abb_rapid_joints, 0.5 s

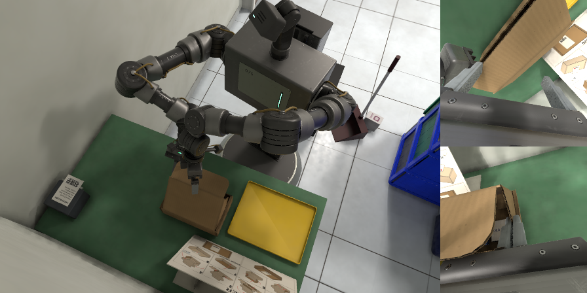R joints 103 17 -116 129 -71 -56 7, 549 -107 129, 78 19 -60, 25 -97 1, 2. L joints 125 -7 -113 89 -67 24 139, 529 -19 231, 21 5 -98, 71 69 18, 110. Torso joints 675. Base. Camera 795 307 1310, -35 -27 -90, -60 80 -1
T_ROB_R: MoveAbsJ [103.2,17.1,-116.1,129.2,-71.3,-56.3,7.4], vmax, fine, tool0;
T_ROB_R: g_MoveTo 1.7;
T_ROB_L: MoveAbsJ [125.3,-6.8,-112.9,88.9,-67.4,24.0,138.5], vmax, fine, tool0;
T_ROB_L: g_MoveTo 110.0;
Set_torso [674.8];
Set_base [0.0,0.0,0.0];

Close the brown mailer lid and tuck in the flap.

T_ROB_R: MoveAbsJ [103.2,17.4,-115.6,128.6,-70.6,-54.7,6.0], vmax, fine, tool0;
T_ROB_R: g_MoveTo 0.2;
T_ROB_L: MoveAbsJ [126.1,-7.1,-113.1,87.6,-68.1,24.7,137.4], vmax, fine, tool0;
T_ROB_L: g_MoveTo 109.9;
